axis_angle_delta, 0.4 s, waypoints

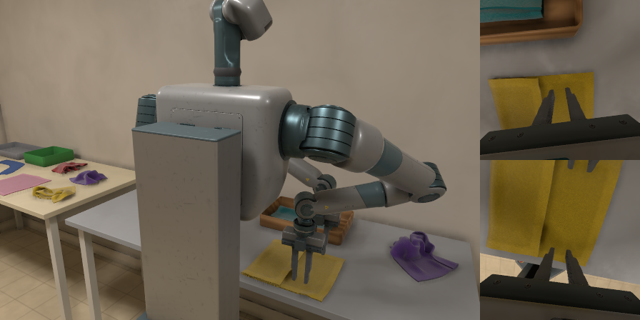R 300 -137 841, 0 1 -100, 4 -100 -1, 29. L 497 -141 842, 0 2 -100, 4 -100 -2, 28. Base. Camera -666 -417 1532, 85 45 -28, 47 -88 1

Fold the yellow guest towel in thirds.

right position: -1.5 -6.6 1.2; rotation: 1.00 0.06 -0.05 1.1; gripper: 3.7
left position: 1.7 -7.4 1.2; rotation: 0.99 0.12 0.01 1.3; gripper: 3.7
base: 0.0 0.0 0.0
